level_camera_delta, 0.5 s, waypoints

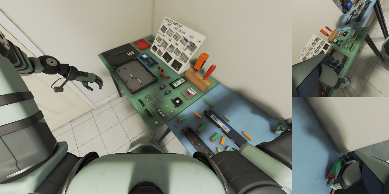R 773 581 140, 10 99 -14, 83 0 56, 56, tips 12 5 105, 20 77 105, 5 68 105, -8 34 50. L -276 427 322, 0 100 0, -94 0 -35, 30, tips 12 -18 104, 18 -61 105, 3 -61 105, -10 -61 102. Base. Head 0 58. Camera 607, 0 85 53, 100 0 0

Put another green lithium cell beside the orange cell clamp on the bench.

R417469444504445510485t501510500i499491500m500498500r500501498 L499500500500501499501t500500500r500500500
